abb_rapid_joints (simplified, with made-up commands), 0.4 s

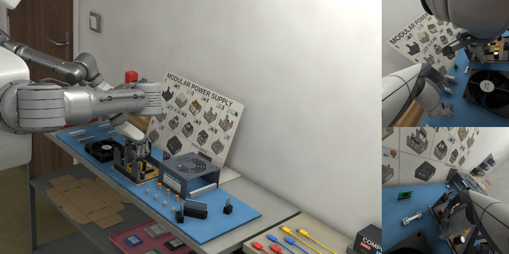R joints 83 7 -89 62 -119 98 -46, 605 60 30, 0 0 -100, 49 -87 0, 0, tips 18 40 122, 22 61 123, 7 47 74, -11 44 66. L joints 51 69 -64 115 61 -44 24, 635 259 109, 0 0 -100, -78 63 0, 44, tips 14 -21 134, 25 -81 135, 7 -81 136, -11 -43 71. Torso joints 785. Base. Camera -435 -1270 922, 64 65 -41, 74 -67 9
T_ROB_R: MoveAbsJ [82.6,6.9,-88.9,61.5,-118.9,97.9,-46.0], v10, fine, tool0;
T_ROB_R: g_MoveTo 0.0;
T_ROB_R: Set_thumb [17.9,39.6,121.9];
T_ROB_R: Set_index [22.4,60.6,123.4];
T_ROB_R: Set_middle [7.0,47.2,74.1];
T_ROB_R: Set_ring [-10.6,43.6,65.8];
T_ROB_L: MoveAbsJ [51.0,69.4,-64.3,114.6,61.4,-44.1,24.2], v10, fine, tool0;
T_ROB_L: g_MoveTo 43.8;
T_ROB_L: Set_thumb [13.7,-20.7,133.7];
T_ROB_L: Set_index [25.5,-80.7,135.5];
T_ROB_L: Set_middle [6.5,-80.7,135.5];
T_ROB_L: Set_ring [-10.8,-43.2,71.4];
Set_torso [784.8];
Set_base [0.0,0.0,0.0];

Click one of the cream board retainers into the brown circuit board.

T_ROB_R: MoveAbsJ [83.3,8.0,-88.6,63.9,-118.3,98.7,-45.0], v30, fine, tool0;
T_ROB_R: Set_thumb [19.9,54.5,115.9];
T_ROB_R: Set_index [22.2,46.0,115.4];
T_ROB_R: Set_middle [7.0,47.2,70.1];
T_ROB_R: Set_ring [-10.6,44.9,61.4];
T_ROB_L: g_MoveTo 43.9;
T_ROB_L: Set_thumb [13.7,-20.5,133.7];
T_ROB_L: Set_index [25.5,-81.6,135.3];
T_ROB_L: Set_middle [6.5,-80.9,135.6];
T_ROB_L: Set_ring [-10.8,-43.3,70.6];
